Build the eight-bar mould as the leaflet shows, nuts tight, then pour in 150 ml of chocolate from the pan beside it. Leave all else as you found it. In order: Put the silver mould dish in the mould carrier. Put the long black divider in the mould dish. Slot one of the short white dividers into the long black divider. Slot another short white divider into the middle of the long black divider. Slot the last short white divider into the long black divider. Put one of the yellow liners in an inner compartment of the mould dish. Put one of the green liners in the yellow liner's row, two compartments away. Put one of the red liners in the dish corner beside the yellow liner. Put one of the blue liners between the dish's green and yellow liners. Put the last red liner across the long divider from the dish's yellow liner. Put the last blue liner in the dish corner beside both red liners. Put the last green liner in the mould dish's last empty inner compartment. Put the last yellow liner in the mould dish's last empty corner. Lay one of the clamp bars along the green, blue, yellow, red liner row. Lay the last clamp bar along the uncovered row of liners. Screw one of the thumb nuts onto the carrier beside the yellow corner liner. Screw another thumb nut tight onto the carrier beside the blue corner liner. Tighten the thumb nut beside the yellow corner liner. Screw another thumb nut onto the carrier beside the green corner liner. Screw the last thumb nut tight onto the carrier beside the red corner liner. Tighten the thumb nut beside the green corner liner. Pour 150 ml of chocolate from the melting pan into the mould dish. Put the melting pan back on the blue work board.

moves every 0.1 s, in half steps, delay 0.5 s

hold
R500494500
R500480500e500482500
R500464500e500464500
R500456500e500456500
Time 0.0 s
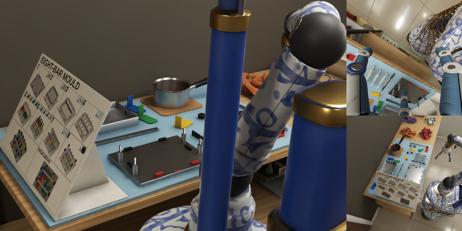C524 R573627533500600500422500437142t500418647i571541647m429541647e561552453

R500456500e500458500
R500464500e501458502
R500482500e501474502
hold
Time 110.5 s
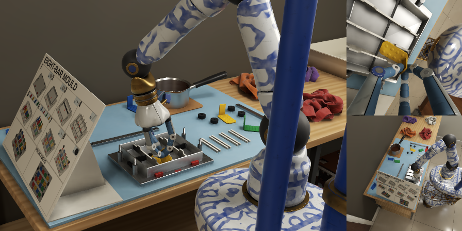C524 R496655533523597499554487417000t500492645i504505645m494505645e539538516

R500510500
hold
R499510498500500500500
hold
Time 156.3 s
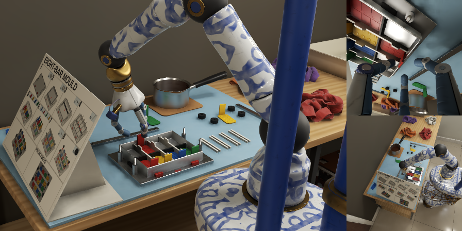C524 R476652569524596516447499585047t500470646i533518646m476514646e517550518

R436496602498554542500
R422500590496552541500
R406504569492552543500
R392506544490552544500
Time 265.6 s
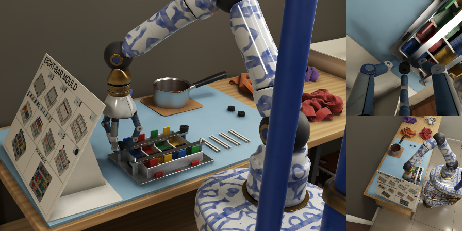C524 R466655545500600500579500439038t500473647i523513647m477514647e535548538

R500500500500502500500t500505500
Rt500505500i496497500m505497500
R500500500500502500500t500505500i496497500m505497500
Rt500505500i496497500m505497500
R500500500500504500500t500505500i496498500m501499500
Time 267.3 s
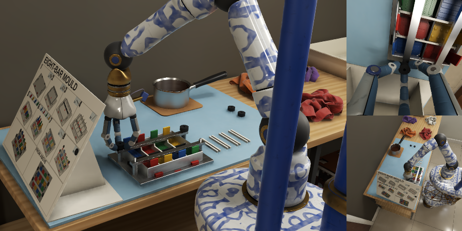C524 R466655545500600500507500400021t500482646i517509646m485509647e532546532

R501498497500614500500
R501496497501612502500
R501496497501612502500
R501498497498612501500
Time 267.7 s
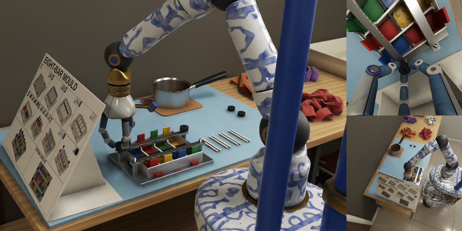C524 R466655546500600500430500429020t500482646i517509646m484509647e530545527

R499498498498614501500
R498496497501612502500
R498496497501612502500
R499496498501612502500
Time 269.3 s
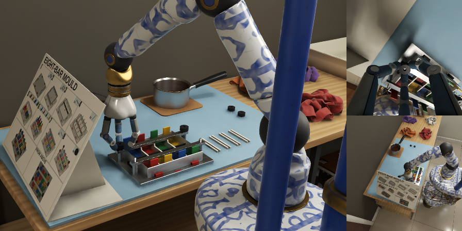C524 R466655545501600500588499548020t500483646i517509646m485509647e522545509

Rt500509496i487496494m510493494
Rt500507497i489496495m508494495
hold
hold
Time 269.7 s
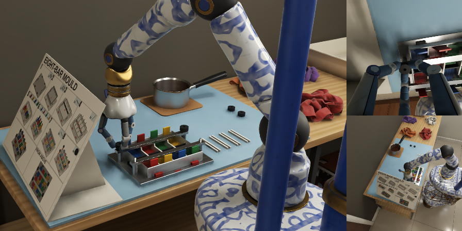C524 R466655545501600500598499481020t500482646i518508646m486509646e520546506

Ri489496495
R502494499
hold
R502494499
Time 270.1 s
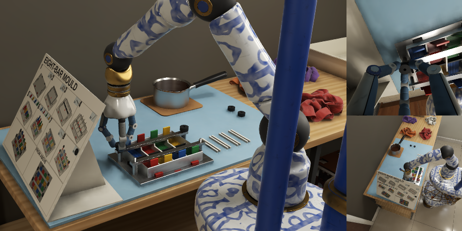C524 R466655545501600500597499476021t500482647i517509646m485509646e519546505

Rt500509496i487495494m511493494
Rt500510495i486494493m512492493
Rt500511495i485494493m513492493
Rt500505498i492497497m507496497
Rt500499500i500500501m500501500
R502494499500498500500i501501500m499501500
R503496501500494500500t500499500i501501500m498501500
R503498501500490500500t500498500i501501499m498501500
R500500500500484500500t500498500i502501500m497502500
R500500500500468500500t500492500i505503500m494504500
R500500500500448500500t500494500i504503500
R501500502500426500500
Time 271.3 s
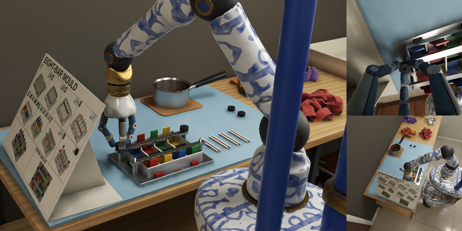C524 R466655545501600500597499477024t500480647i519510647m484509647e520545505

R500500500500402500500
R500500500500390500500
R500498500500384500500
R500498500500384500500
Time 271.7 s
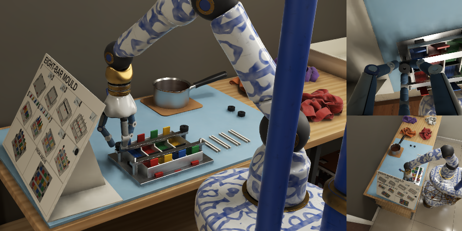C524 R466655545501600500600499496033t500475647i522512647m479512647e521545507

R501500502499386498500
R501500502499386498500
R500500500500386500500
R502500499500386500500
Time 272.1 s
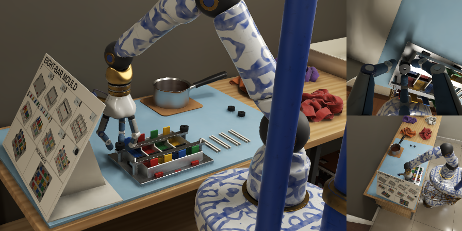C524 R466655545500600500575500566038t500473647i523513647m477514647e523544511

R500500500499386498500
R500500500499386498500
R500500500499384498500
R500498500500384500500
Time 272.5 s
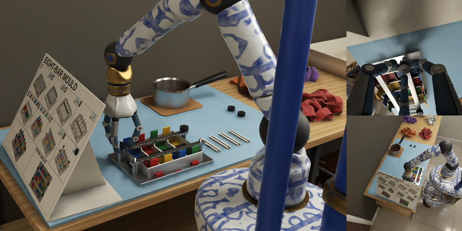C524 R466655545501600500498500600038t500473647i523513647m477514647e525544515

R500500500500386500500
R501500502499386498500
R500500500499386498500
R500500500500386500500
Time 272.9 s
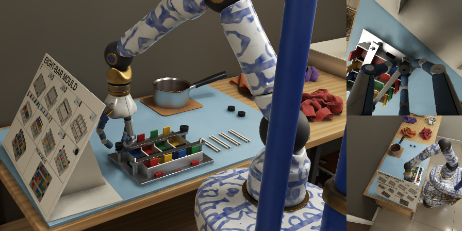C524 R466655545501600500422500563038t500473647i523513647m477514647e527544520

R500498500500384500500
R501498502501386497500
R500500500501386497500
R500502500500384500500
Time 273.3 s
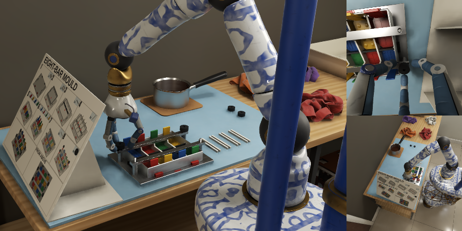C524 R466655545501600500402501480038t500473647i523513647m477514647e529545525

R500500500500384500500
R500500500499386498500
R500500500499386498500
R501500502500398500500
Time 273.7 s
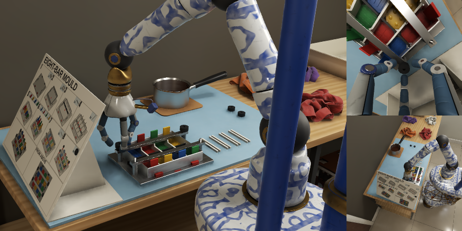C524 R466654545501600500452501412038t500473647i523513647m477514647e532545529

R503500501500418500500e506504515
R500500500500446500500
R500500500500476500500
hold
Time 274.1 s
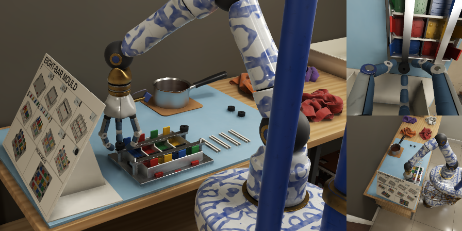C524 R466655545501600500537500407038t500473647i523513647m477514647e534547536

hold
hold
hold
hold
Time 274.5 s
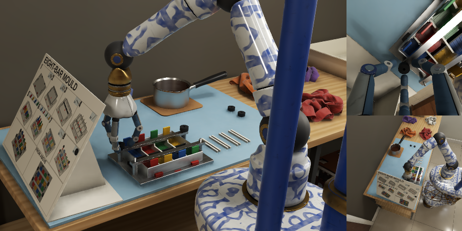C524 R466655545500600500579500439038t500473647i523513647m477514647e535548538

R500502500
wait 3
Rt500506500i495497500m505497500
hold
R500500500500502500500t500506500i495497500
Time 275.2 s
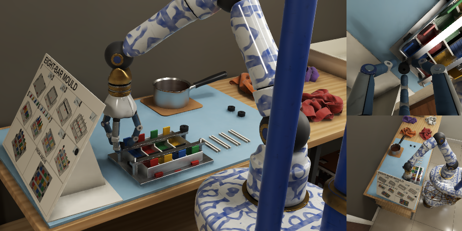C524 R466655545500600500580500439038t500473647i523513647m477514647e535548538

Rt500506500i495497500m505497500
R500500500500502500500t500506500i495497500m505497500
Ri495497500
R500498500500504500500t500503499i497499499m502499499
R500500500500506500500t500507497i492496496m506496497
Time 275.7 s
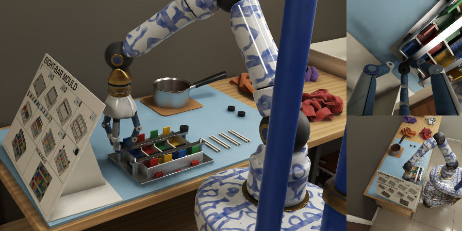C524 R466655545500600500579500439028t500478647i519511647m481511647e535548538

R500500500500518500500t500511495i487493493m512493494
R500500500500534500500t500513494i484491491m514491492
R500498500500554500500
R500498500500574500500t500512494
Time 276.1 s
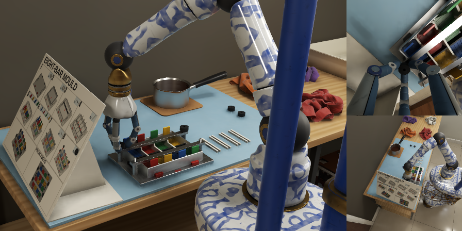C524 R466655545500600500578500437023t500481648i517510648m483510648e535548538

R500498500501594502500i485492492
R500498500501606502500
R501498497501612502500
R499498498500612500500
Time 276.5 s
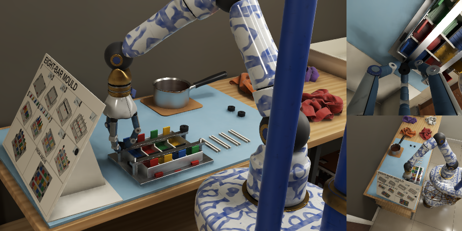C524 R466655545501600500560500420020t500482647i516509647m485510647e534548536

R500498500500612500500
R500496500501612502500
R500496500501612502500
R500498500501614502500
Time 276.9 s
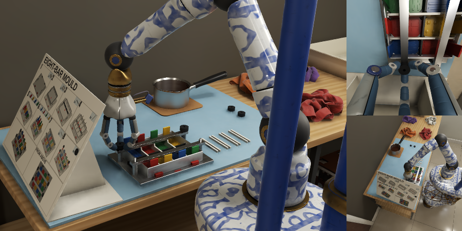C524 R466655545500600500486500401020t500482647i516509647m485510647e532546531

R500496500500614500500
R500496500498612501500
R500498500501612502500
R502496499501612502500m512490492
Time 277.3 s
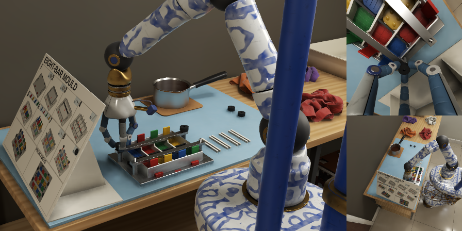C524 R466655545501600500417501445020t500482647i516509647m485510647e530545526

R502496499501612502500
R500496500501614502500
R500496500500612500500
R502496499500612500500
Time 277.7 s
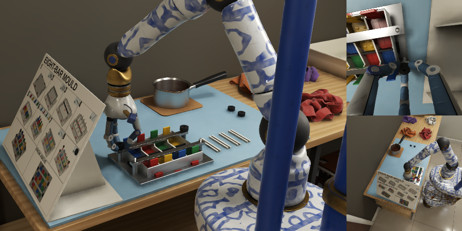C524 R466655545501600500404501527020t500482647i516509647m485510647e527544521

R502496499501612502500
R502496499501612502500
R502496499500612500500
R502496499500612500500
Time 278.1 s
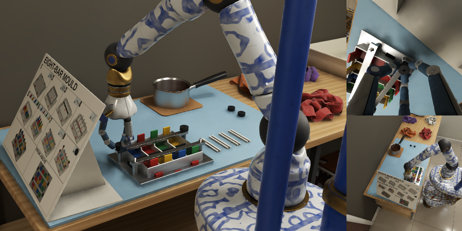C524 R466655545501600500458500591020t500482647i516509647m484510646e525544517

R501496497501614502500
R501496497501614502500
R501496497500612500500
R501496497500608500500
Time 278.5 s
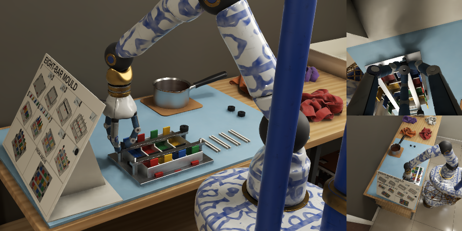C524 R466655546501600500541500591020t500482647i516509647m484510646e523544513

R501496497500592500500
R501496497500570500500
R501496497500538500500
R501496497500512500500
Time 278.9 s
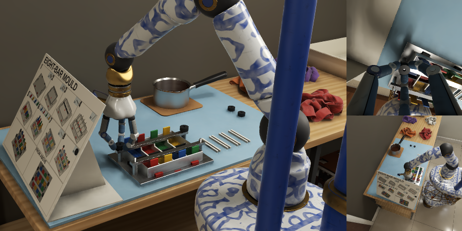C524 R466655546500600500596500529021t500482647i516509647m485510646e521545508

hold
hold
Rt500506498i492496497m506495497
R501496497500496500500t500499500i499500500m501500500
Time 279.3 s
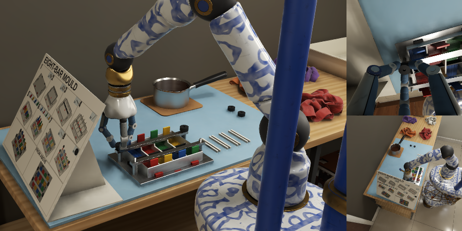C524 R466655546500600500597500476020t500482647i517509647m485510646e519546505

R501496497500494500500i501500500m499500500
R501498497499490498500t500499500i501501500m498501500
R500498500499484498500t500499499i501501499
R500500500500476500500t500498499i501501499m497502500
R502500499500458500500t500492499i506503499m493503500
